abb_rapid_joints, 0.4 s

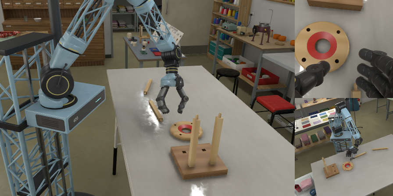R joints -39 28 4 119 -40 54 -137, 529 246 1048, 20 -49 -85, -87 -49 8, 50, tips 0 -38 176, 30 36 179, 0 35 178, -30 36 178. Torso joints 584. Camera 777 -945 1683, -27 86 -43, 95 32 3
MoveAbsJ [-39.0,28.1,4.2,118.6,-40.2,53.6,-137.2], vmax, fine, tool0;
g_MoveTo 50.0;
Set_thumb [0.0,-37.9,176.1];
Set_index [30.3,35.6,178.6];
Set_middle [0.0,35.4,178.2];
Set_ring [-30.3,35.6,178.0];
Set_torso [584.2];

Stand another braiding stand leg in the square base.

MoveAbsJ [-32.8,22.7,15.3,122.9,-23.7,42.8,-146.8], vmax, fine, tool0;
g_MoveTo 50.6;
Set_thumb [0.0,-38.2,176.0];
Set_index [30.3,35.7,178.6];
Set_middle [0.0,35.8,178.1];
Set_ring [-30.3,35.7,177.9];
